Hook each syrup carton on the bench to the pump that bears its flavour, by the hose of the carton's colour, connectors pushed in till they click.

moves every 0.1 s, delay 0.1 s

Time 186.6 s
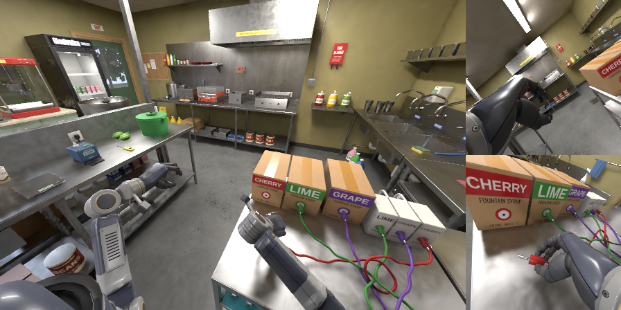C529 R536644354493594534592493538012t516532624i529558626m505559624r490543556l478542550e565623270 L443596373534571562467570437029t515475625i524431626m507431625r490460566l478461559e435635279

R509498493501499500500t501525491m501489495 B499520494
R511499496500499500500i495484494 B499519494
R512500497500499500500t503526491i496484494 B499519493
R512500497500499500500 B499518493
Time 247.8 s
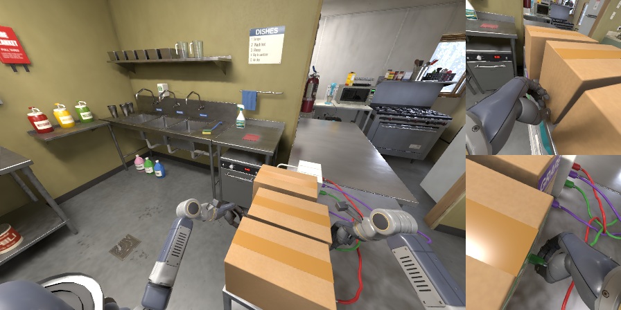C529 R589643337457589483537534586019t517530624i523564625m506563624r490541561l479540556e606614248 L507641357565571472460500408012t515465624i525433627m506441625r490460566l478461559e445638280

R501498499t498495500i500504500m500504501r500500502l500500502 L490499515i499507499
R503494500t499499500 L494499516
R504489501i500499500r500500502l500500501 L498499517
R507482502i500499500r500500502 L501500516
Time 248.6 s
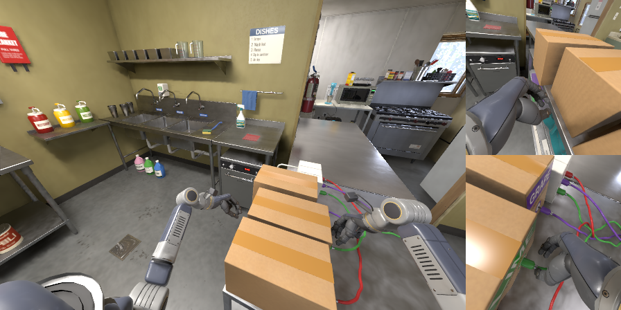C529 R598633339457589483538534586030t515524624i524569625m506570626r491540566l478539559e610606252 L504641370565571472460500408008t515465624i524442626m506441625r490460566l478461559e444633290

L500499500
hold
hold
hold
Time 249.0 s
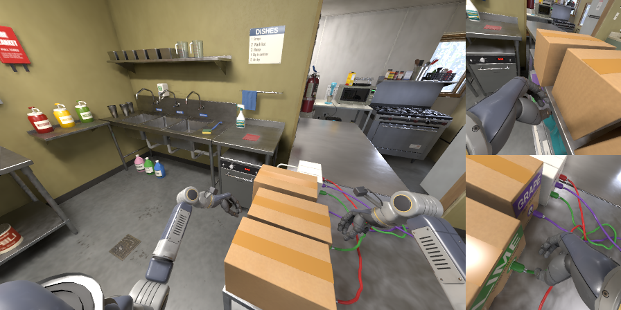C529 R601631340457589483537534586030t515524624i524569625m506570626r491540566l479539559e610605252 L504641371565571472460500408008t515465624i524442626m506441625r490460566l478461559e444633290

R501499509503500498500 L503500506501500500500
R502499519506500497500 L506501513502500499500
R502499528509501496500e497496510 L508502520503500498500
R502499533512501495500e496496511 L509502524504500498500
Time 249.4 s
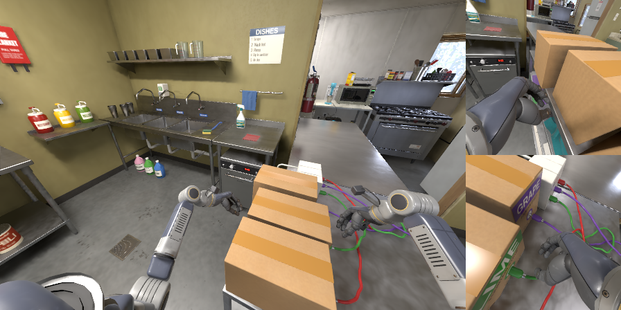C529 R602631346460591489538528588030t515524624i524569625m506570626r491540566l479539559e609604255 L506641375565571473460502408008t515465624i524442626m506441625r490460566l478461559e444631295

R502498535512501494500e494497512 L510502525504501498500
R502498535512501494500e492498514 L511502525505501498500
R503499535512501495500e492498514 L511502525505500498500
R502501534512501495500e491498514 L511502524504500498500
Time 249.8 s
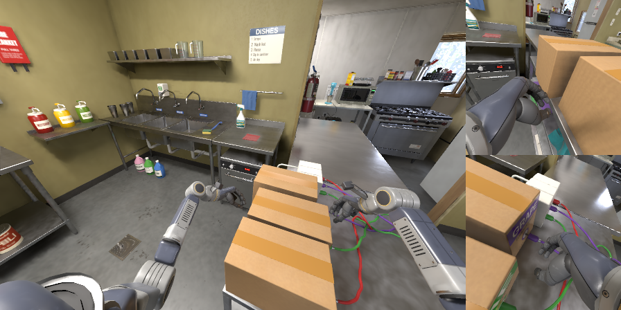C529 R604631363467594506541509591030t515524624i524569625m506570626r491540566l479539559e606603261 L511642387567570477459510409008t515465624i524442626m506441625r490460566l478461559e447625303

R500509532510501495500 L511502524504500498500
R497516529507501497500 L511501524504500499500
R496521521 L513501519503500499500
R496522512t500503500i500496500m500495499 L514500514503500499500
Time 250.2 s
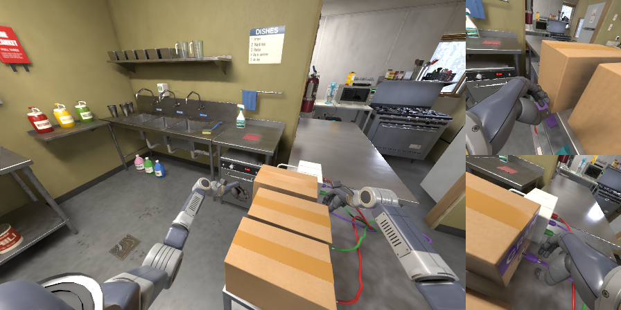C529 R604636377472595517542496591030t515524624i524569625m506570626r490540566l479539559e601603267 L516644398569570480458515410008t515465624i524442626m506441625r490460566l478461559e452618311

R497517505t500504500m500494499 L512500508
R498510500i500495500 L508498503
Rt500503500i500495500m500496500 L504498500
Rt500503500i500495500m500496500
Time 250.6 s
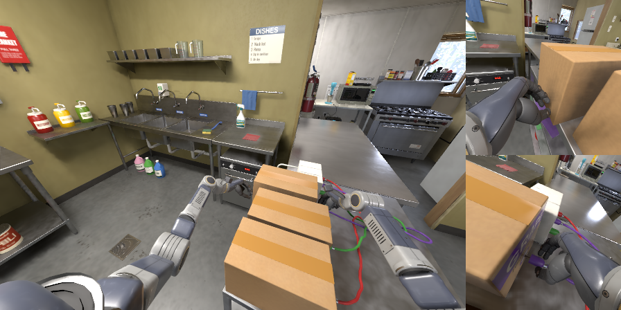C529 R603643380472594518542495591021t515528624i524564625m506564625r490540566l479539559e599604268 L521644402569570481458517411008t515465624i524442626m506441625r490460566l478461559e454615313

Rt500503500i500497500m500496500
R499500499t500498500i500500499m500496500
Rm500496500
Rt501512497i499493498m500496498r500500498l500500499
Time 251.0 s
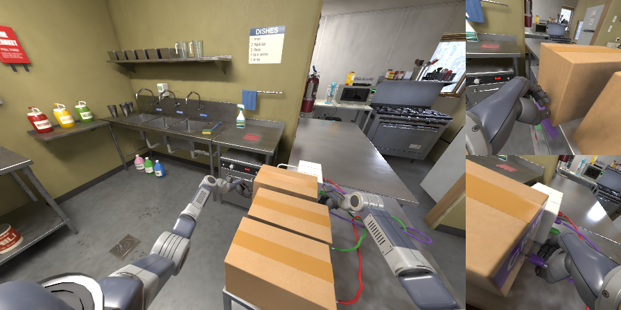C529 R603643380473594518542495590019t515528624i524563625m506560625r490540566l479539559e599604268 L521644402569570481459517411008t515465624i524442626m506441625r490460566l478461559e455615313

Rt502523493i498488497m500492496r500500497l501500497
Rt502521494
Rt502522492i498488496m499491495r499500497l501501497
Rt503525491i497486495m499489494r499500497
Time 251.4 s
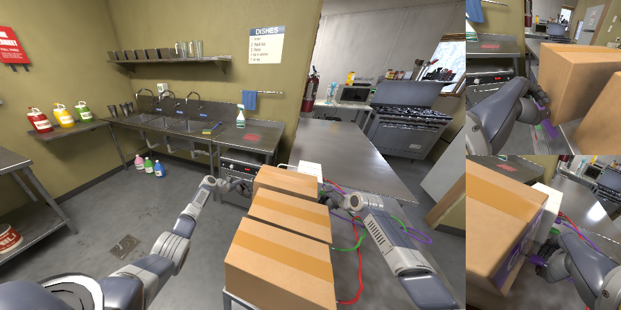C529 R603643380473594518542495590015t515530624i524561625m506559625r491540564l479539557e599604268 L521644402569570481459517411008t515465624i524442626m506441625r490460566l478461559e454615313

Rt503528489i497484494m499488493r500500497l500500498
Rt503530487i497482493m500487493r500500497l500500498
Rl500500498
Rr500501497l500501498 L499499498
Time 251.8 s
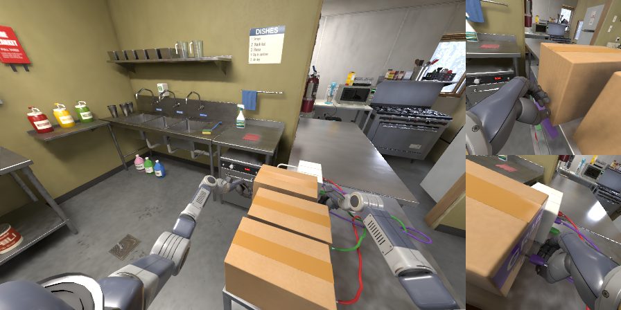C529 R603643380472594518543495590013t515531624i525561625m506558624r490540560l479540554e599604268 L521644402569570481458517411008t515465624i524442626m506441625r490460566l478461559e454615313

Rl500501498
hold
Rr500501498l500501499
hold
R497499498t505541477i495476489m498481489r499501499 L500499498
R496499498t506544475i494474488m498480488r499501499 L502499498
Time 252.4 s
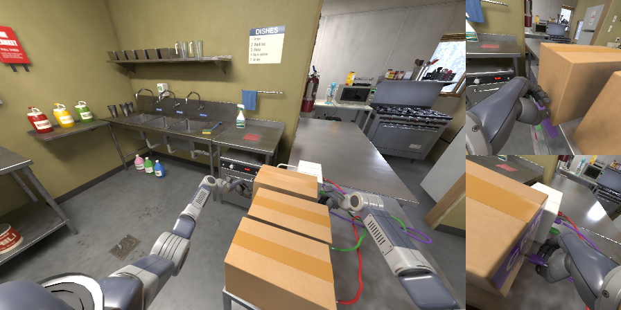C529 R603643380472594518543495590013t515532624i525561625m507558624r490542556l478542551e599604268 L521644402569570481458517411008t515465624i524442626m506441625r490460566l478461559e454616313

R494500498t506544474m498479488 L503499497
R493500498i496473487 L504499497
R490499498r500501500 L506499496
R488499498 L508499495
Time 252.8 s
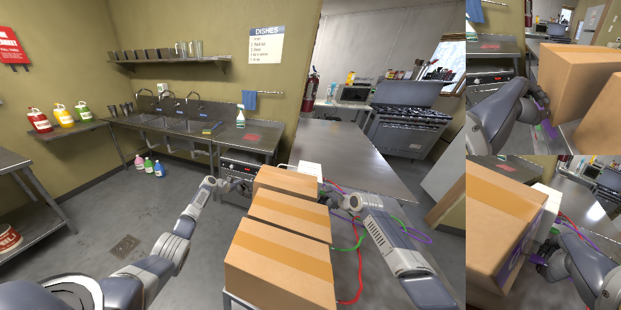C529 R602643379473594518543495590012t515533623i525561625m506559624r490543556l478542551e599605267 L522644402569570482459517410007t515465624i523444625m506441625r490460566l478461559e455616313

R486499499t506543475 L509500494i501497501
R484499501 L509500493i501495501
R483500502t507544473i495474488 L509500492i502493502
R482501501 L509500492i502491503
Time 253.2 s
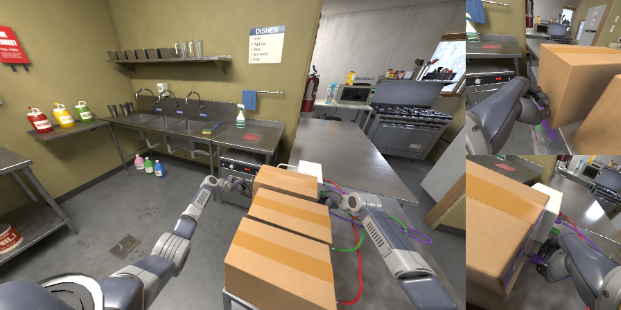C529 R601643379474595518544495590012t514533623i524561625m505559625r490543556l478542551e598605267 L522643402569570483460518410006t515465624i522447623m506441625r490460566l478461559e455616313

R481501500 Li503490504
R480500500501497501500 Li503489504
R481498501 Li504487505
R482498503 L509500492i504485505
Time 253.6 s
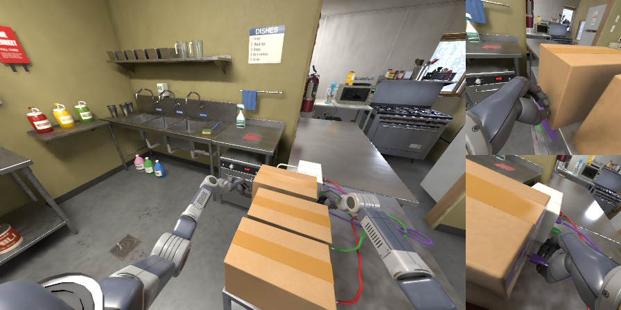C529 R600643379474595519545494589012t514533623i525562625m505559625r490543556l478542551e598606267 L522643402569570483460518410005t515465624i522448623m506441625r490460566l478461559e454616313

R483498504 Li505484505
R483499504 L509500492i505482505
R486501504 L506500494i506481505
R491501503 L501500496i506480505
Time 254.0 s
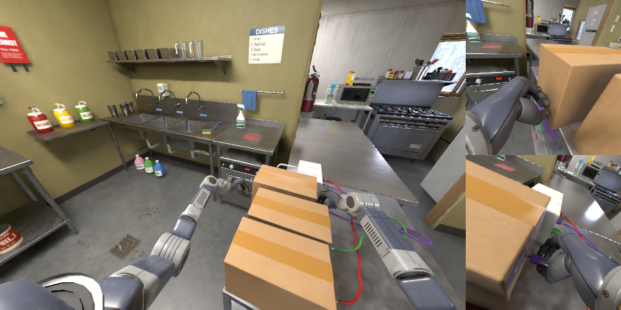C529 R600642380474595519544494590012t513533623i525561625m505559625r490543556l478542551e598605268 L522643402569570483460517410006t515465624i523447624m506441625r490460566l478461559e454616313

R493500502 L499500497i506480505
Li505481504
hold
Li503488502
